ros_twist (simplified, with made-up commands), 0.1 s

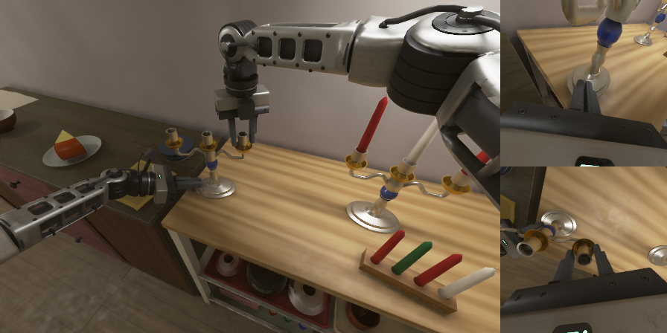R 539 -23 192, 0 0 -100, 22 -98 0, 36. L 554 118 30, 31 -86 -39, -94 -34 0, 3. Base. Head -5 43. Camera 122 -7 483, 73 -6 -68, -8 -100 0

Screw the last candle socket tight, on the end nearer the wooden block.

right_twist: {linear: {x: -0.002, y: -0.002, z: -0.004}, angular: {x: -0.01, y: 0.00, z: 2.06}}
right_gripper: {position: 0.036}
left_twist: {linear: {x: 0.000, y: 0.000, z: 0.000}, angular: {x: 0.00, y: 0.00, z: 0.00}}
left_gripper: {position: 0.007}
cmd_vel: {linear: {x: 0.000, y: 0.000}, angular: {z: 0.00}}
head: {pan: 0.00, tilt: 0.00}
